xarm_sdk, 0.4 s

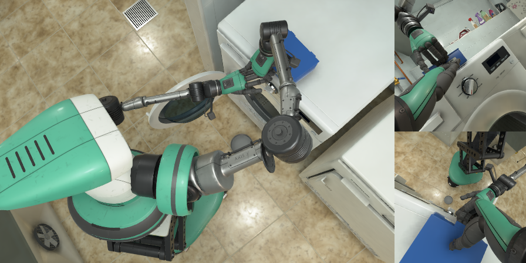R 487 -439 904, 28 -41 -87, -59 64 -49, 30, tips 11 -5 124, 20 40 114, 5 41 112, -11 41 110, -38 123 85. L 458 -378 799, 23 -67 -71, -23 67 -70, 28, tips 56 -104 74, 26 -140 101, 4 -153 102, -18 -145 97, -40 -123 85. Camera 42 -378 1904, 20 17 -97, 13 -98 -15
right.set_servo_cartesian([487.3, -439.5, 903.7, -150.5, -3.9, -139.4])
right.set_gripper_position(270)
right.move_thumb(10.7, -5.0, 124.0)
right.move_index(20.3, 40.3, 114.1)
right.move_middle(4.9, 40.8, 111.6)
right.move_ring(-10.6, 40.9, 109.9)
right.move_little(-37.9, 123.0, 84.8)
left.set_servo_cartesian([458.3, -378.1, 799.1, -135.2, 0.0, -160.8])
left.set_gripper_position(249)
left.move_thumb(55.5, -103.7, 74.0)
left.move_index(26.1, -140.5, 100.8)
left.move_middle(4.4, -153.1, 102.2)
left.move_ring(-17.7, -145.2, 97.3)
left.move_little(-40.2, -123.1, 84.8)

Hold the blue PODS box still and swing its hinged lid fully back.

right.set_servo_cartesian([485.0, -438.8, 900.8, -152.4, -3.8, -139.4])
right.set_gripper_position(138)
right.move_thumb(16.8, 31.0, 123.8)
right.move_index(19.8, 36.6, 112.3)
right.move_middle(4.0, 31.1, 102.6)
right.move_ring(-9.3, 32.9, 102.3)
right.move_little(-37.9, 122.9, 84.9)
left.set_servo_cartesian([460.4, -380.8, 798.7, -134.8, 0.1, -160.3])
left.set_gripper_position(250)
left.move_thumb(55.6, -103.7, 73.9)
left.move_index(26.3, -143.3, 97.1)
left.move_middle(4.8, -153.6, 101.9)
left.move_ring(-17.7, -145.4, 97.2)
left.move_little(-40.1, -122.6, 85.4)
